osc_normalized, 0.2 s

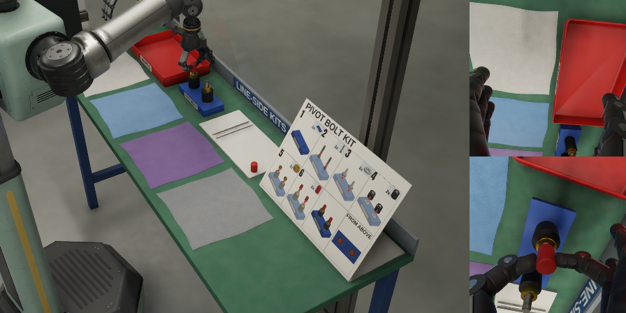R 642 -23 110, 0 0 -100, 99 16 0, 15, tips 0 -19 129, 23 78 145, 0 14 130, -23 79 145. L 597 303 220, -1 0 -100, 98 -20 -1, 126, tips 0 76 145, 23 -74 147, 0 -74 147, -23 -74 147. Base. Camera -494 -1448 1224, 52 56 -64, 73 -68 0

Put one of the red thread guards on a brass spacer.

[-0.001, 0.003, -0.014, 0.000, 0.000, 0.000, 0.99, 0.000, 0.000, 0.000, 0.000, 0.000, 0.000, 0.000, 0.000, 0.000, 0.000, 0.000, 0.000, 0.000, 0.000, 0.000, 0.000, 0.000, 0.000, -1.00, 0.000, 0.000, 0.000, 0.000, 0.000, 0.000, 0.000, 0.000, 0.000, 0.000, 0.000, 0.000, 0.000, 0.000, 0.000]
